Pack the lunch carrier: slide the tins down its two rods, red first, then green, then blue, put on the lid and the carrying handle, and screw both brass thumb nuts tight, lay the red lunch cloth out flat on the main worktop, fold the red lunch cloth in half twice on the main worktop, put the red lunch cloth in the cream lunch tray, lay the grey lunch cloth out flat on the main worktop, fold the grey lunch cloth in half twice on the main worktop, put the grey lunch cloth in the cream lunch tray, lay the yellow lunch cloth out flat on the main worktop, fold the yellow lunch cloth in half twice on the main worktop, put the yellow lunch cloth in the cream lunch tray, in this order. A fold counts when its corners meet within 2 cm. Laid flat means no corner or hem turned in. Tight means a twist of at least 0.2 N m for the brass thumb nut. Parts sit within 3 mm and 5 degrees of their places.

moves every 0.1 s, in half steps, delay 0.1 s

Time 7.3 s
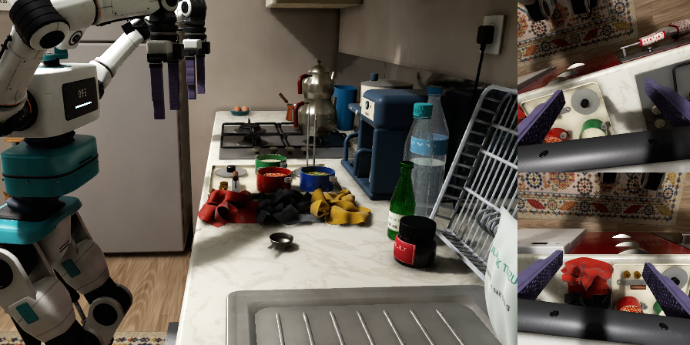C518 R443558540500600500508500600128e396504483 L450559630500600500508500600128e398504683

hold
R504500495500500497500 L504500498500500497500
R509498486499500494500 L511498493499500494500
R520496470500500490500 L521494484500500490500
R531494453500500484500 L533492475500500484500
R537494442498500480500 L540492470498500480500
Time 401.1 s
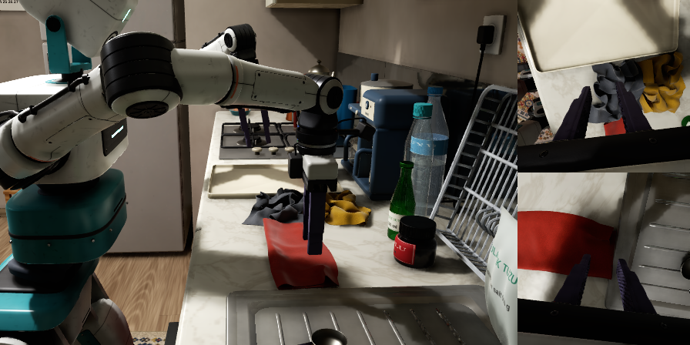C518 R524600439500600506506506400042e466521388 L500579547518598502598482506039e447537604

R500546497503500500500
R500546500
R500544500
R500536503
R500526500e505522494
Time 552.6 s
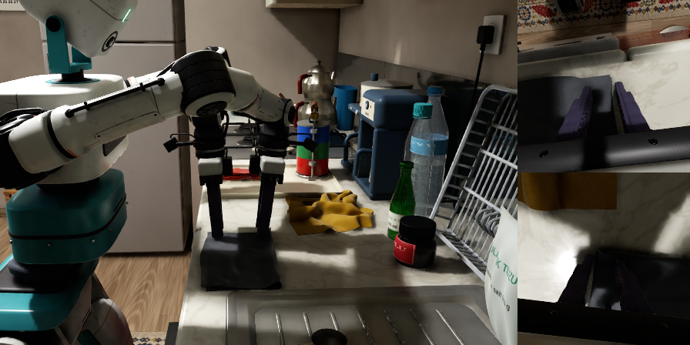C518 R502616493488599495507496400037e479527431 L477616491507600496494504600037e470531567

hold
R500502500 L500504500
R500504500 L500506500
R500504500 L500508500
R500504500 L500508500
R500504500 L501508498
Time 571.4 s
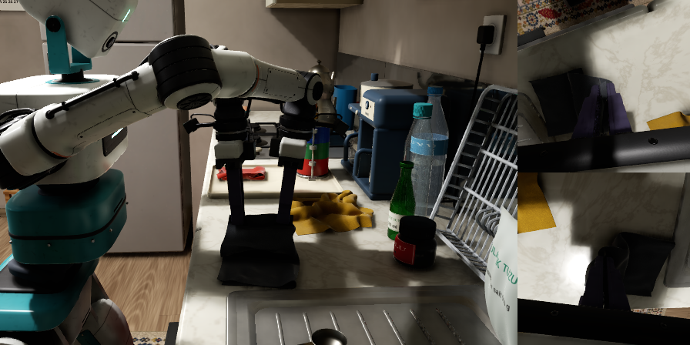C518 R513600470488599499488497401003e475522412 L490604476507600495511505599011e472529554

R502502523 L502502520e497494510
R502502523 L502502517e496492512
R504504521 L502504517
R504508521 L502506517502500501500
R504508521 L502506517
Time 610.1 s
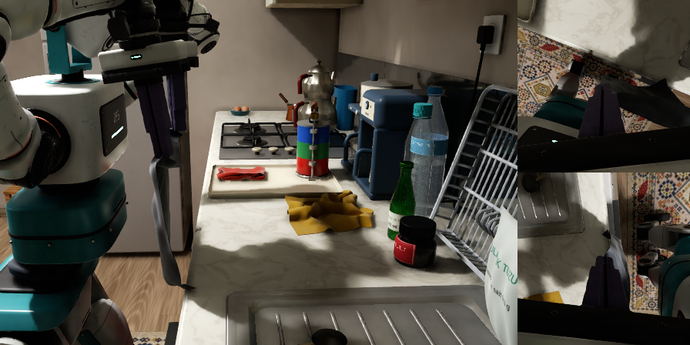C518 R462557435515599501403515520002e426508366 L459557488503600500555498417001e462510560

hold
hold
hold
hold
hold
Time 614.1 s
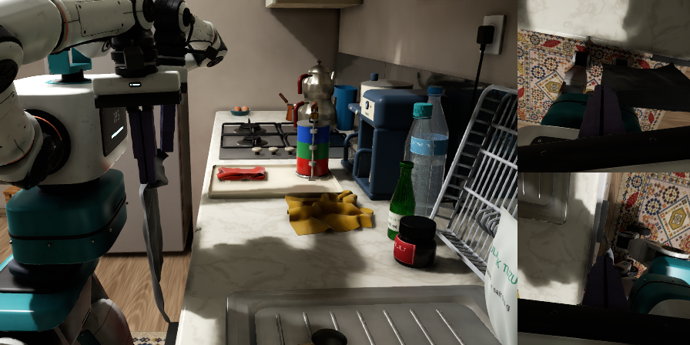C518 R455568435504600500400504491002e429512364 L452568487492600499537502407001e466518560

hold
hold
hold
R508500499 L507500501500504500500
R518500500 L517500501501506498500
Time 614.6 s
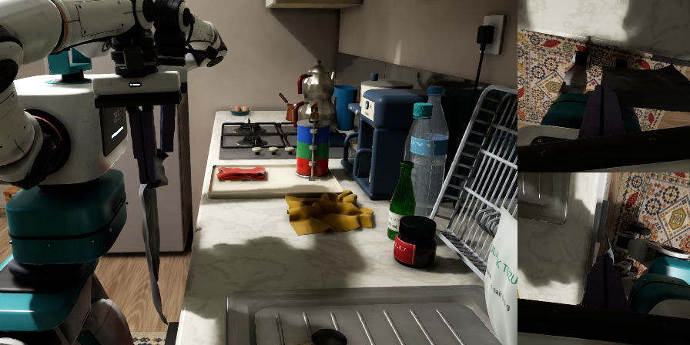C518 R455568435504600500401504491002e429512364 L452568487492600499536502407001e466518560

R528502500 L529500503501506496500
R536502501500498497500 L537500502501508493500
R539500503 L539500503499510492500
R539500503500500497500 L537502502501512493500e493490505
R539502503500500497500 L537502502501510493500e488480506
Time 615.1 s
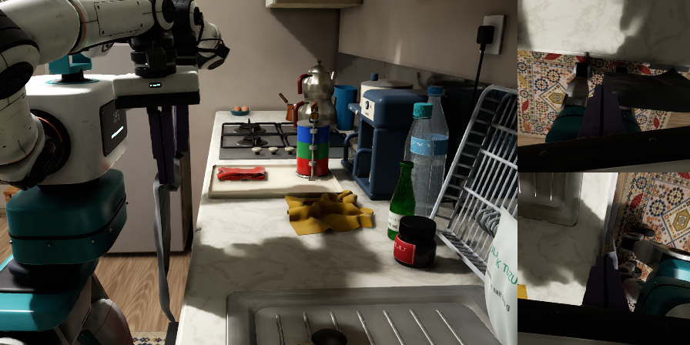C518 R463568435505600500401505490002e433512365 L461568488497600500529501404001e467520560

R537504502 L537502502501508493500e493488505
R537506502500500497500 L537506502499508494500e502502504
R539510503500500497500 L539510503501510496500e506510502
R537514502500500497500 L539514503501510496500e506512502
R537514502 L537516502499508494500
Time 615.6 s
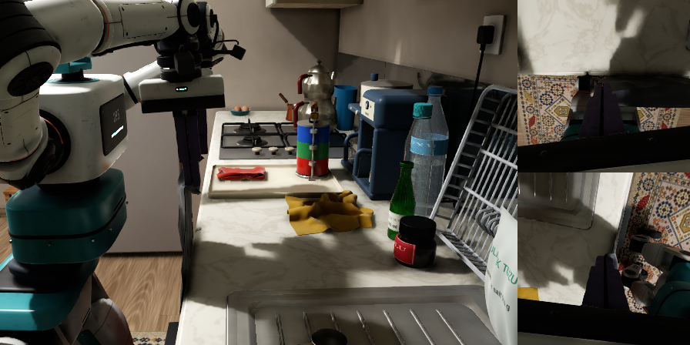C518 R474570436507600500401507490002e437511368 L471570489502600501520500402001e467519561

R536516503 L536516501499508494500
R537516502 L536516501501508496500
R536518501500500497500e511500509 L534518502501508496500
R533518501e511498509 L533518504500508497500
R532518502e514502509 L533518504500506497500
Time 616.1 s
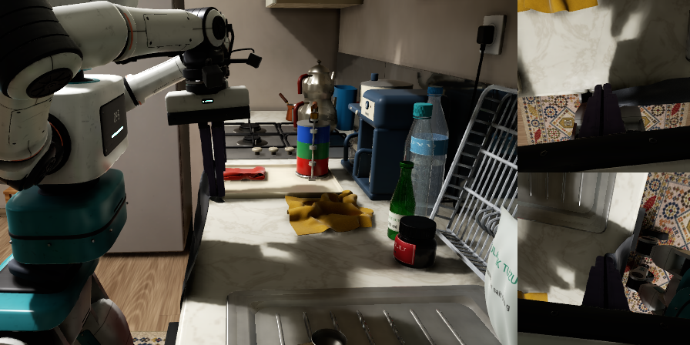C518 R484575436508600500401508490002e442512370 L481575489506600501513500401001e468522562

R532518502e518504509 L533520501501504498500
R531522500e518506509 L532522502501504498500
R533522501500500500500e518506509 L530522501501506498500
R529524503e518506509 L529524503
R530524501500500500500e518506509 L530524501500504500500
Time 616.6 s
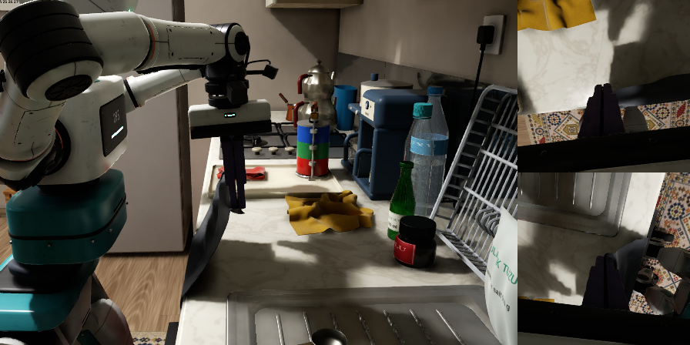C518 R492581437508600500401508491002e447513373 L490581490507600501508500400001e470526561

R530526501 L530526501498506499500
R530526501 L529526503500506497500
R529526503 L530526504501504498500
R530526501500500500500 L532526502501506498500
R530526501 L530526501
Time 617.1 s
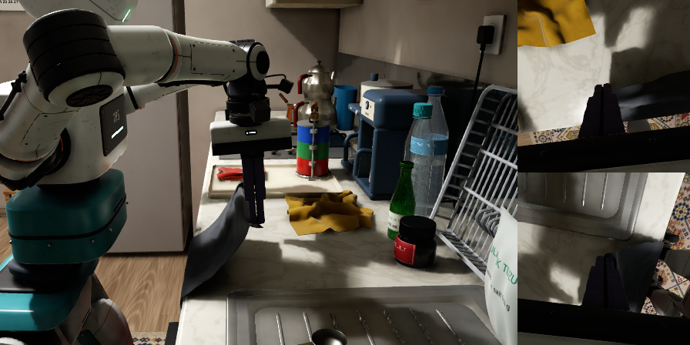C518 R500588438507600500401507491002e452515376 L498588490508600501504501400001e472531561

R530524501 L529524503501504498500
R530524501499498502500 L529524503500506500500
R530524501 L532524502
R530524501500500500500 L532524502501504498500e503508493
R531524500 L529524503501504498500e502506494
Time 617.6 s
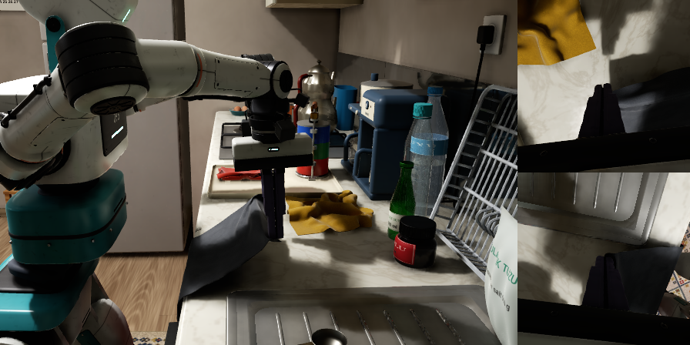C518 R509595438506600500401506490002e458518379 L506595491508600500500500400001e473536560

R530524501500500500500 L529524503501504498500
R530524501499500502500 L532524502500504500500
R530524501499500502500 L530524504500504500500
R530524501 L530524504500504500500
R530522501500500500500 L530524501501504498500
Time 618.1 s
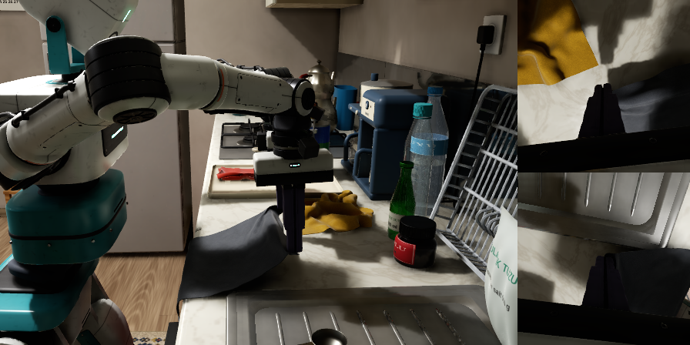C518 R517602439504600500401504491002e463521384 L515601491508600501496501400001e474539557

R531522500 L530522501501506498500
R533520501499500502500 L532522502
R533520501 L533520504500504500500
R533520501 L533520504
R533520501500500500500 L533518504501504498500
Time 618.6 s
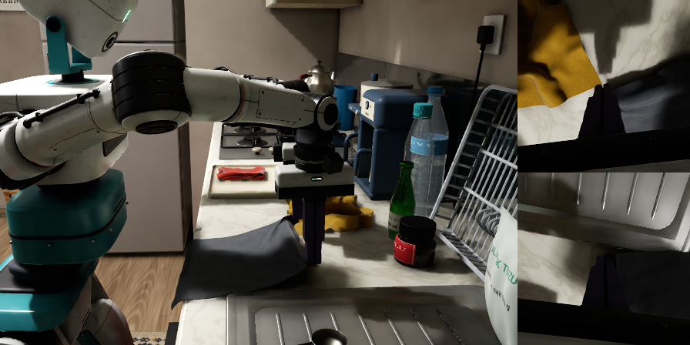C518 R526608439503600500400503491002e469526389 L523607491508600500492501400001e476543554

R534518499500500503500 L533518504
R534518499 L534516502
R534516499 L536516503500502500500
R534516499499500502500 L536516503
R536516501 L536514503501502498500
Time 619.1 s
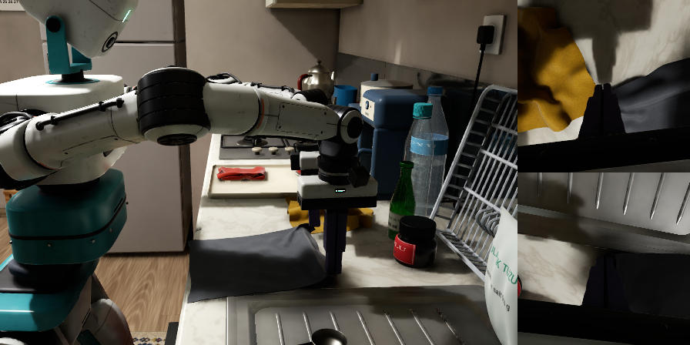C518 R535612439501600501400501491002e474531395 L533612492508600500490501400001e477547548

R536514501 L534514502501502498500
R528510500 L529510503501502498500
R518508500499498502500 L520506504
R511504499 L510504503
R504500498498500499500
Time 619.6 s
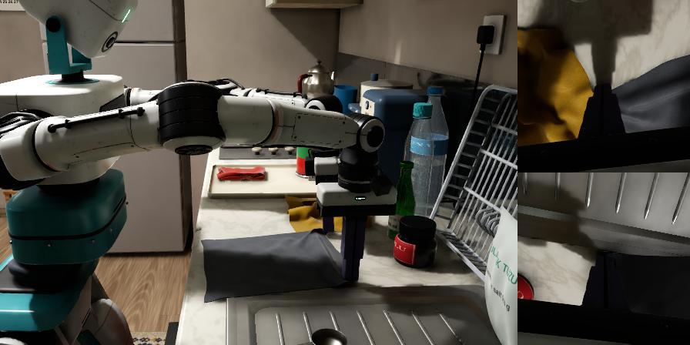C518 R542616440499600500401499490002e478536403 L540615492508600500489501401001e477549540

L502500501
hold
R500500497
R500500497500500500528 L499498502502502501529
L499498502
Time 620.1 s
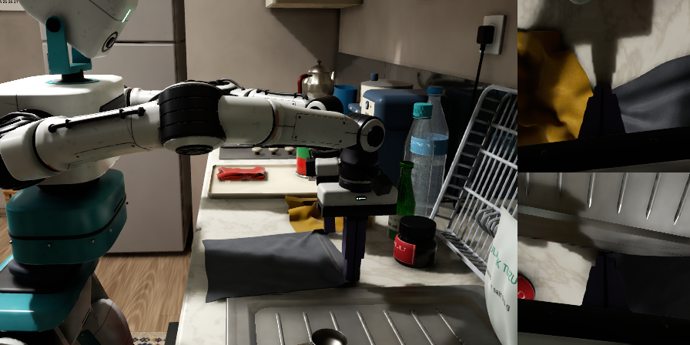C518 R543616440500600500400500490002e478536403 L540615492509600500489501401001e477550540

L499498502500500500500
R498500499499500502500 L500500503
hold
hold
R500500500
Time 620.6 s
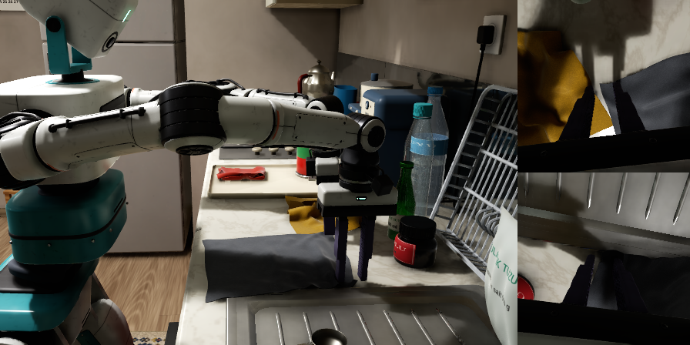C518 R542616440499600500400499490030e478536403 L540615493508600501488501401030e477550540

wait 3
R503500500
R513500500 L499498502
R526500500 L500494503500498500500
R533500501 L501490506500496500500
R531498500 L501486506500492500500
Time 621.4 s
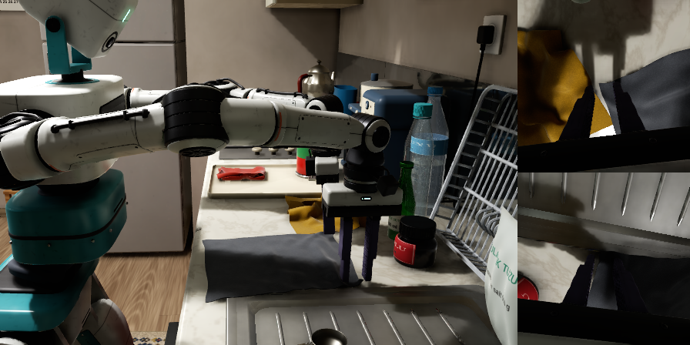C518 R545616440499600500400499490030e480537406 L540615493508600501489502401030e477549540

R518486500 L500478503500486500500
R506470499 L499472502500482500500
R500456500 L497468500497480500500
R497452500 L497468500497478500500
R497462500 L497474500499474502500
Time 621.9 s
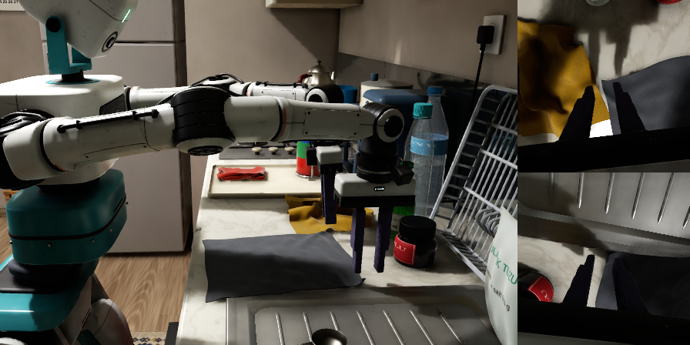C518 R549610440499600500400499490030e481537411 L540608493508600501502501400030e476546540

R496474499500502500500 L496478499500470500500
R493478499 L494480498500468500500
R490480500 L493482499499468502500
R488480498 L491482498499468502500
R486480499e492478488 L488482498499468502500e497484503
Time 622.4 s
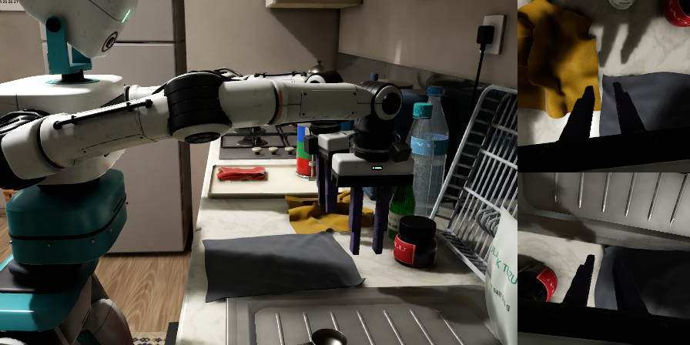C518 R548602440500600500400500491030e479533410 L539602493507600502530500405030e476543539

R484480500e489476488 L486482499499468502500
R483482499500502500503 L486482499499468502500
R481484498 L484484497499468502500
R481484498 L483482496499468502500
R478484498 L481482498499468502500
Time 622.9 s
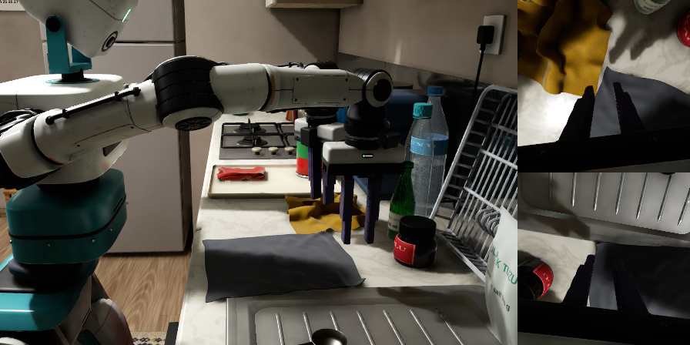C518 R543597439500600500400500492030e476528405 L535597493505600503558499419030e476540540

R474484500 L478484498499468502503
R473486499 L477486497499468502500
R473486499500502500500 L477486497499468502500
R470488499 L475488495499468502500e496488515
R468490498 L474488497499468502500e496486515
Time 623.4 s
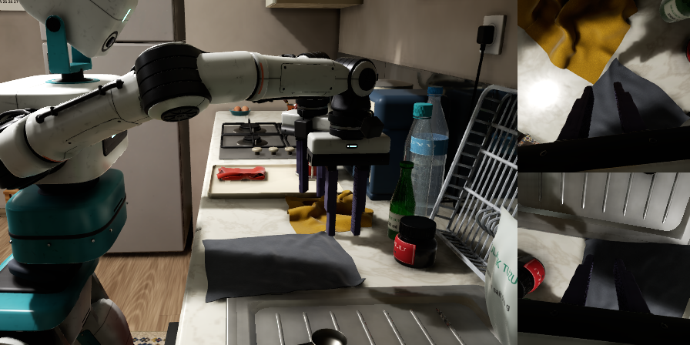C518 R537593439500600500400500492033e473523399 L529593492504600503580499440033e475538543

R466490498 L473488496497468503500
R463490498 L471490494497470503500
R461490497 L470492496499470502500
R461492497 L467492496499468502500
R461494497500502503500 L465492495499468502500
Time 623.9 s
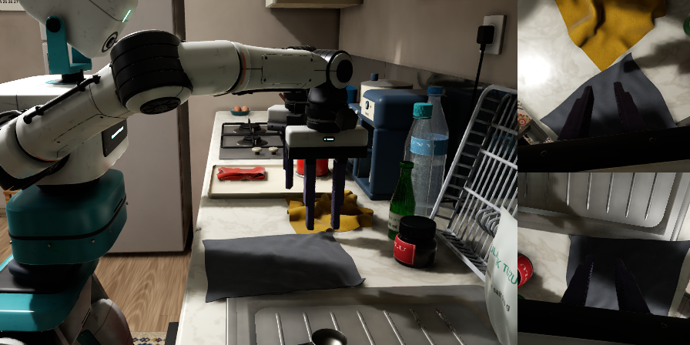C518 R527590438500600500400500493033e467520392 L521590491502600502594499467033e475536548

R458496497 L465494495499468502500
R456496498 L464496494499468502500
R456498498500500500500 L464496494499468502500e497490513
R464498497 L471498494497474503500e497490510
R473500499 L478500498499482502500
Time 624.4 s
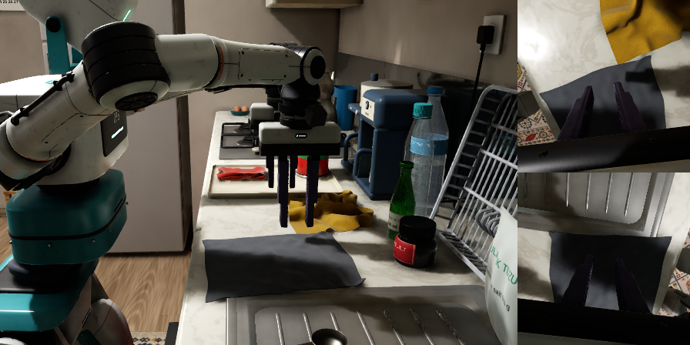C518 R516588437500600500400500494033e462517385 L512588489501600501600499497033e474534552

R486500499 L488502498
L496500499500498503500
hold
L500500500500500500500
hold
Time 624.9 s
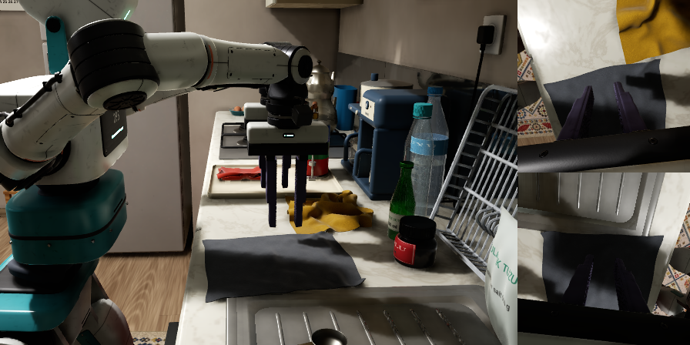C518 R512588437500600500400500494033e460517383 L509588489499600501600501506033e474533553

hold
R502508501 L501508498
R503518503 L500518497500498500500
R502528504500498500500 L497528495500496500500
R503532505500496500500 L495534493500496500500
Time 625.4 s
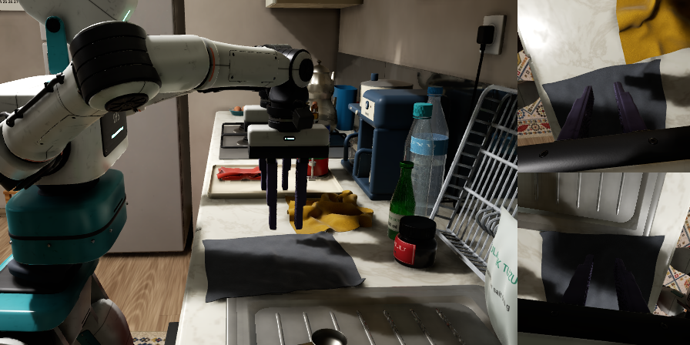C518 R512590437500600500400500494033e461518383 L509590488500600501600500506033e474534553

R503536505500496500500 L495536493500496500500
R503538505500496500500 L497536495498496499500
R503536503500496500500 L495538496498496499500
R503536503501496498500e507508501 L498538496499496502500
R500536503501496498500 L498538496499496502500
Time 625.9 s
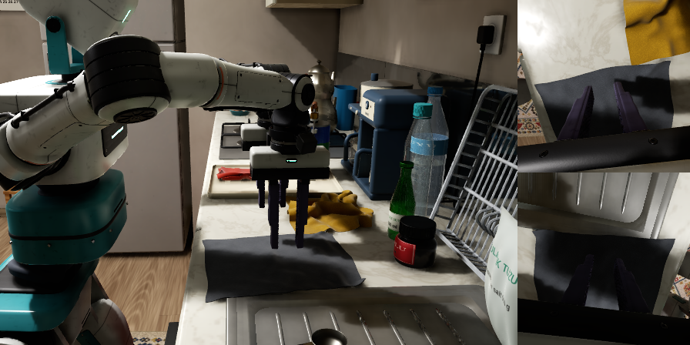C518 R513600439499600500401499490033e463522384 L507600487500600500599500510033e475539554

R500538503500496500500 L498536496500496500500
R500538503 L497538497
R502538501 L498538499
R502538501 L498538499
R500536500 L500536500
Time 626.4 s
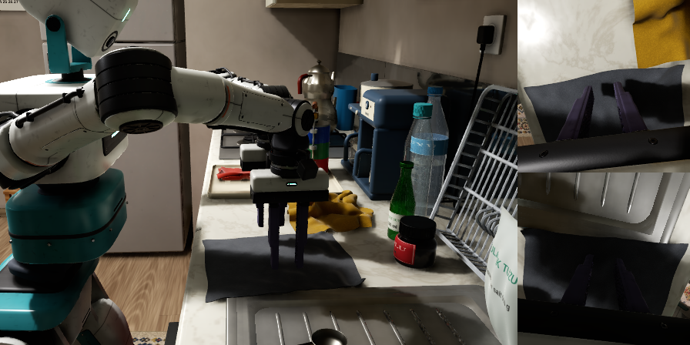C518 R513610439500600500401500488033e466525384 L507610486500600500599500513033e476545554

R500528500 L500528500e499506504
R500520500 L500520500
R500510500 L500510500
hold
R500500500
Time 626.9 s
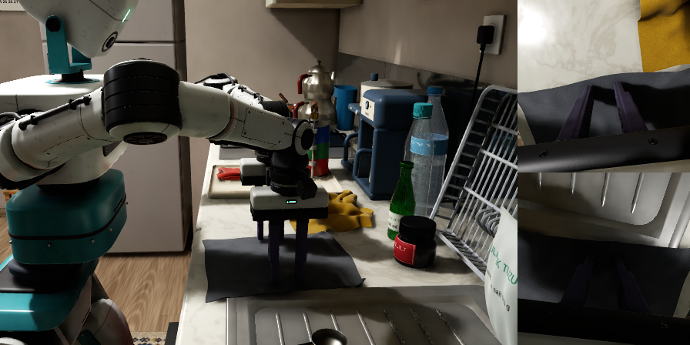C518 R513617439500600500401500488033e467528384 L507617486500600500599500513033e476547554

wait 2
R500502500 L500502500
R500504500 L500506500
R500506500 L500510500
R500506500 L500508500
L500510500
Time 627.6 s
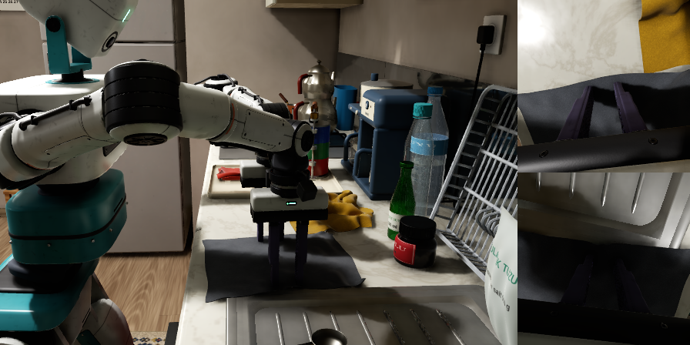C518 R513618439500600500401500488033e467528384 L507618486500600500599500513033e476548555

R500506500500500500495 L500510500500500500494
hold
hold
R501508498 L500508500
hold
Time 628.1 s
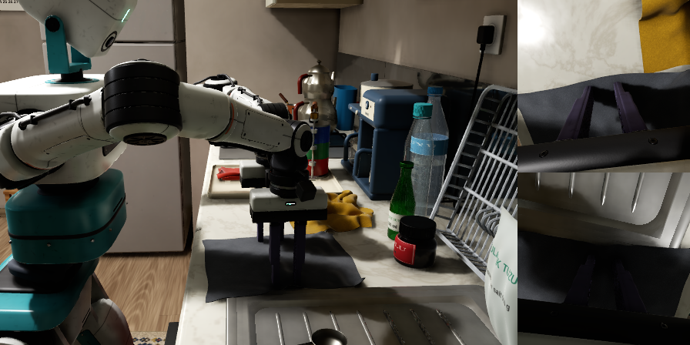C518 R513618439500600500401500488028e467528385 L507618486500600500599500513028e476548555

hold
R501506498500500500495 L500508500500500500495
hold
R501508498500500500494 L500508500500500500495
hold
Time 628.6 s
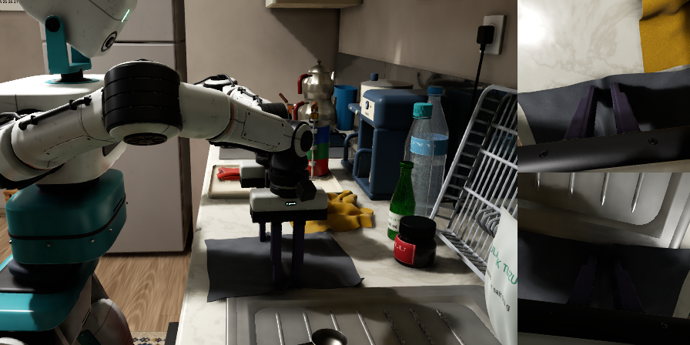C518 R513618439500600500401500488017e467528385 L507618486500600500599500513018e476548555

R501506498500500500495 L502508501500500500494
hold
L502510501
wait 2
R501508498502500501496 L502510501500500500496
hold
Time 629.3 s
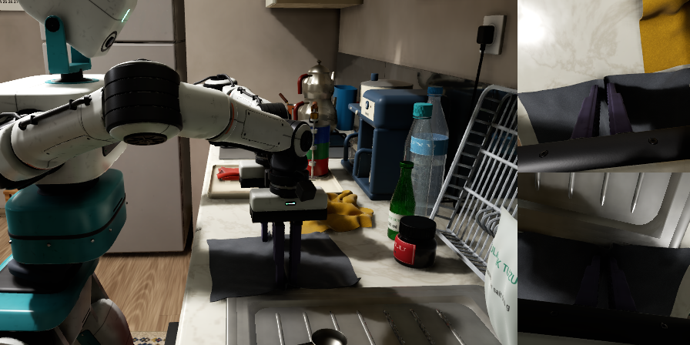C518 R513618439500600500401500488007e467528385 L507618486500600500599500513007e476548555

hold
hold
R501508498500500500495 L502510501502500501495
hold
hold
hold
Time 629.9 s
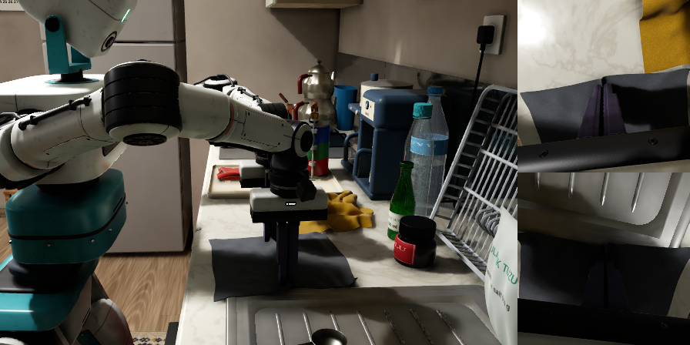C518 R513618439500600500401500488002e467528385 L507618486500600500599500513002e476548554

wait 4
R501500498 L502502501
R501490498500498500500 L502492501
R500474500 L500476500
R497464500 L498464499
R496462502 L497462500
R496464502 L497462500499500502500
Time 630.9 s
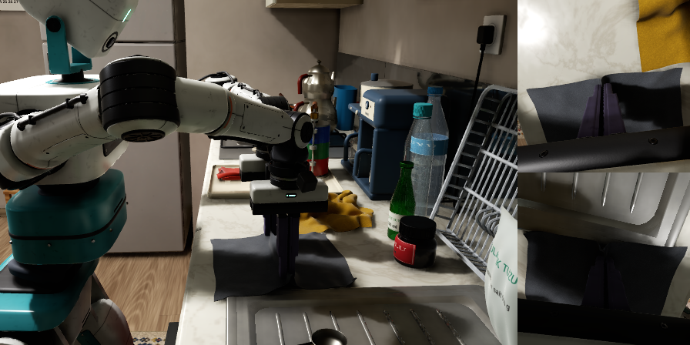C518 R513613439500600500401500487002e466526384 L507614486500600500599500513002e476546554

R495462503 L494462501
R490462502 L493462502
R490462502 L490462502
R487464503 L488462506
R485464503 L488466506e494476508
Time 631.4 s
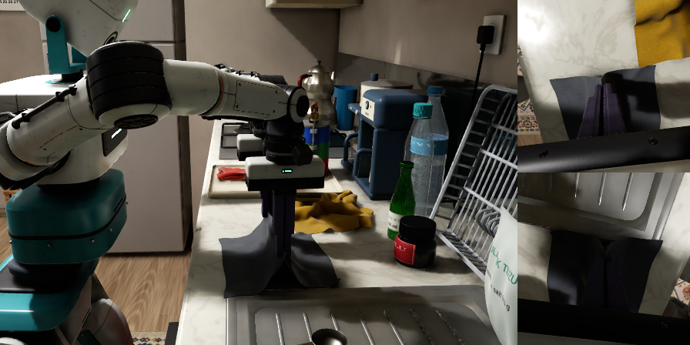C518 R511603440500600500401500487002e463522383 L505603486500600500599500513002e475541555

R483466505500502500500 L485468506
R482468506 L483468505500502500500
R479472506 L482470506
R478474505 L479474506
R475474505 L478474508
